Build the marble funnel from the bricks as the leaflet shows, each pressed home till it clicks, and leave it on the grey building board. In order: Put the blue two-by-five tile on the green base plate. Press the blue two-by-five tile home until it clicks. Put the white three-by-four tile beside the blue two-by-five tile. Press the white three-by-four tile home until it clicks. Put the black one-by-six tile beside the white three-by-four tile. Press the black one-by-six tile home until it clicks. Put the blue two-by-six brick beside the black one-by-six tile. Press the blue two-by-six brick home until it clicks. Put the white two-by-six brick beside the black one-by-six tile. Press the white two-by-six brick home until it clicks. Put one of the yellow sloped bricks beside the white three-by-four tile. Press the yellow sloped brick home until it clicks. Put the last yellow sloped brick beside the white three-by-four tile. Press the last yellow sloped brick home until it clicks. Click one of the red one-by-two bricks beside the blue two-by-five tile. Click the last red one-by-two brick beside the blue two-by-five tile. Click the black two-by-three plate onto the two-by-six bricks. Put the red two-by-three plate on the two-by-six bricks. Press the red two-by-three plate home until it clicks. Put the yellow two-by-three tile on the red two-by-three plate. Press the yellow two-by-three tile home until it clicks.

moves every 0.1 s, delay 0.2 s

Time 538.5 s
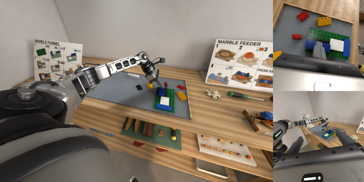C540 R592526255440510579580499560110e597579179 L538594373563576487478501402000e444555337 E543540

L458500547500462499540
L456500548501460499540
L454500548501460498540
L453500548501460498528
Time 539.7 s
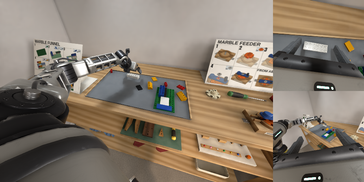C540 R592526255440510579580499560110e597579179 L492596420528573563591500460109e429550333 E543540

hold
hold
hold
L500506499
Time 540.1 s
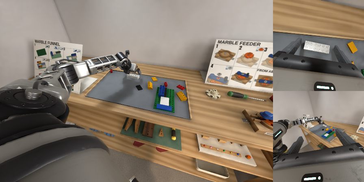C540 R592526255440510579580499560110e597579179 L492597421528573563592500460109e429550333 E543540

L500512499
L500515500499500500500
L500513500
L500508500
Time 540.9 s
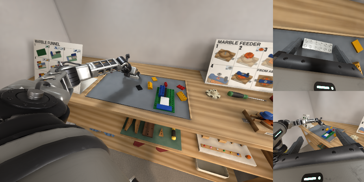C540 R592526255440510579580499560110e597579179 L492603420528573562592500460109e430553333 E543540

hold
hold
hold
hold
L500489500
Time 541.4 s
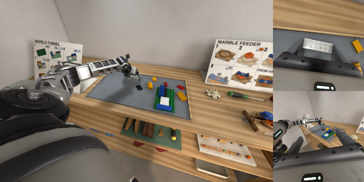C540 R592526255440510579580499560110e597579179 L492604420528573562592500460094e430553333 E543540

L501478499
L506470495500504500500
L514471489500510501500
L530482477500520500500e497492501
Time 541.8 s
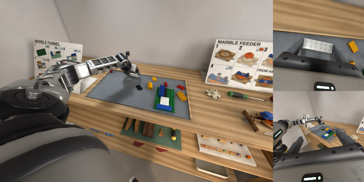C540 R592526255440510579580499560110e597579179 L493596419529573562591500458094e428550333 E543540

L544494465500529500500e500497501
L552500457500534500500e504500502
L554500454500536500500e511505504
L554500453500537500500
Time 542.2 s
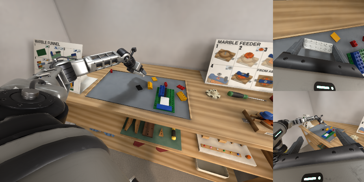C540 R592526255440510579580499560110e597579179 L513591403552573543563501422094e428548333 E543540

L553500453499537500500
L552500453500537499500
L550499454500537499500
L545500457500534500500
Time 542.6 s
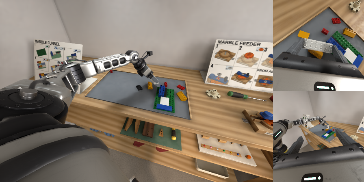C540 R592526255440510579580499560110e597579179 L533591386567573514520500402094e438553336 E543540

L539501463500529500500
L527505473500520500500
L516507484500512500500
L506508494
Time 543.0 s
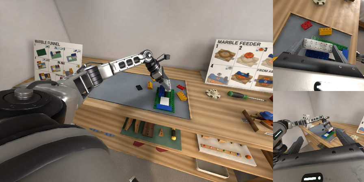C540 R592526255440510579580499560110e597579179 L550592370566573485478500403094e453556338 E543540

L502507499500502500500
L500505500
hold
hold
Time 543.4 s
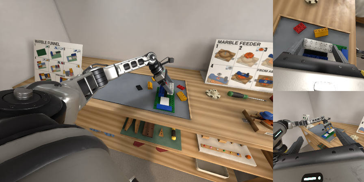C540 R592526255440510579580499560110e597579179 L551595368565573481472500404094e456557337 E543540

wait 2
L501506500500499500500
L501511500
L501514500
L500512501
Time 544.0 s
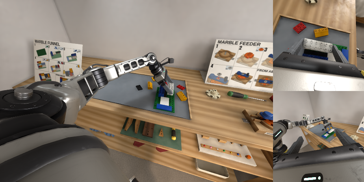C540 R592526255440510579580499560110e597579179 L552596368566573482473500404094e456558337 E543540

L500509501
L500506500
L499503499
L497501498
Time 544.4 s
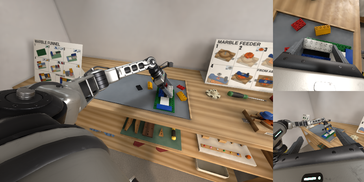C540 R592526255440510579580499560110e597579179 L552601368566573482473500404094e457560336 E543540

hold
L499501499500500500510
L500501500500500500506
hold
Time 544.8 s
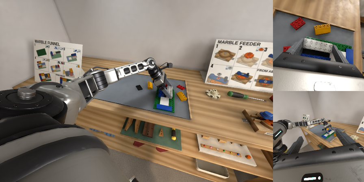C540 R592526255440510579580499560110e597579179 L551601368566573482473500404094e456560336 E543540

hold
hold
L500499500
L500497500
L500490500
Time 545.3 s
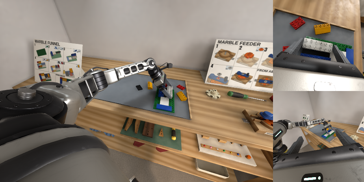C540 R592526255440510579580499560110e597579179 L551601368566573482473500404100e456560336 E543540

L500484500
L501486501
L502492501
hold
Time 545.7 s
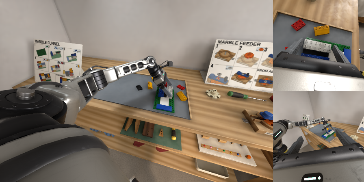C540 R592526255440510579580499560110e597579179 L551597368566573482474500404100e455558337 E543540

L501499500
L500500499500500500460
L500500499500500500460
L500500500500500501460
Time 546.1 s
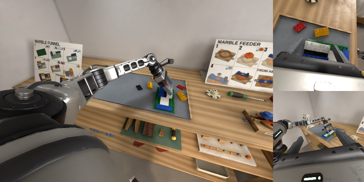C540 R592526255440510579580499560110e597579179 L552596368566573482474500404098e456558337 E543540

L500500501500500500460
L500500500500500500460
L500500500500500500480
L500500500
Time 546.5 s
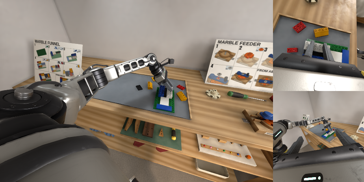C540 R592526255440510579580499560110e597579179 L551596368566573482474500404000e456558337 E543540

L500503500
L500505500
L500505500
L500506500
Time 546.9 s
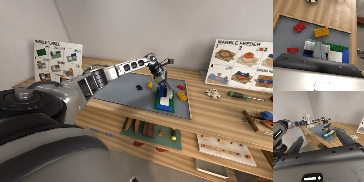C540 R592526255440510579580499560110e597579179 L551596368566573482473500404000e456558337 E543540

L499510499500500501500
L498514499500500502500
L497518498500500504500
L495523498500500505500
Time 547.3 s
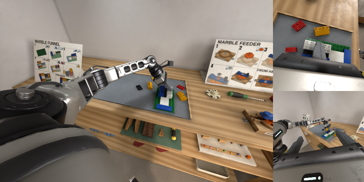C540 R592526255440510579580499560110e597579180 L552598368566573482474500404000e456559337 E543540

L494528497500501506500
L493531498499501507500
L493532498499501508500
hold
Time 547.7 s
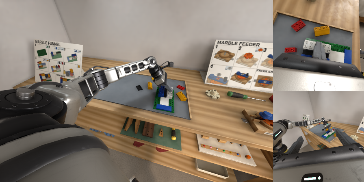C540 R592526255440509579580498560110e597580180 L552599369565574482473501404000e457559338 E543540

hold
L497514499500500503500
L500499500500500501500
L502489499500500501500
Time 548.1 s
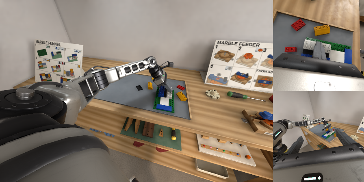C540 R592526255440509579580498560110e597580180 L551599368565574483473501404000e456559337 E543540

L506482498501498501535
L517485495501489501500
L529493492500479501540
L535497490499476500532
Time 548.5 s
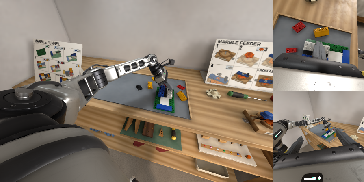C540 R592526255440510579580499560110e597579179 L553594367565574485476501403027e456557338 E543540

L534499490500477500526
L525502492500482500500
L515503495500489499500
L506505499499495500500
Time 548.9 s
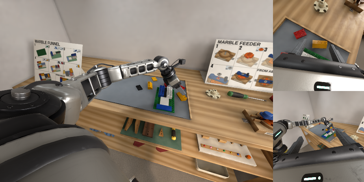C540 R592526255440510579580499560110e597579179 L567594363566575507509501400078e463557337 E543540

L502507499
L500505500500500500500
L500503500
hold
